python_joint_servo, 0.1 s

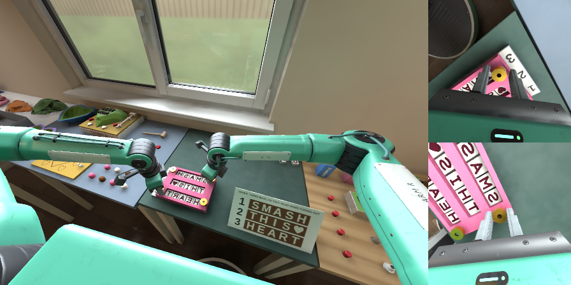R joints 84 9 -97 105 -101 76 -152, 459 104 59, 5 14 -99, 93 -36 -1, 26. L joints 104 70 -123 138 77 -73 -162, 374 299 54, 1 0 -100, 78 63 1, 36. Torso joints 590. Base. Camera 135 21 585, 71 16 -69, 22 -97 0
right.servo_j([1.473, 0.164, -1.691, 1.832, -1.770, 1.325, -2.654])
right.gripper.move(0.026)
left.servo_j([1.815, 1.217, -2.154, 2.410, 1.348, -1.269, -2.834])
left.gripper.move(0.036)
torso.move(0.590)
base.move(0.000, 0.000, 0.000)

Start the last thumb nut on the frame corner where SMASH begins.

right.servo_j([1.469, 0.161, -1.696, 1.839, -1.798, 1.330, -2.552])
right.gripper.move(0.017)
left.servo_j([1.779, 1.226, -2.109, 2.410, 1.347, -1.290, -2.368])
